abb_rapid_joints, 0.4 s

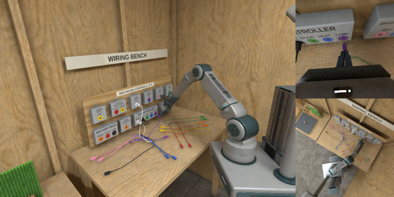R joints 61 46 6 91 34 11 -49, 468 -560 77, 44 -38 -81, -65 -76 0, 2. Torso joints 517. Base. Camera 445 765 658, 9 -95 -31, -100 -8 -5
MoveAbsJ [60.8,45.8,5.6,90.6,33.9,11.3,-49.2], vmax, fine, tool0;
g_MoveTo 2.2;
Set_torso [517.4];
Set_base [0.0,0.0,0.0];

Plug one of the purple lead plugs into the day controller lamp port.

MoveAbsJ [62.9,45.9,8.9,94.1,34.2,7.4,-50.9], vmax, fine, tool0;
g_MoveTo 0.0;
Set_base [0.3,0.0,0.0];
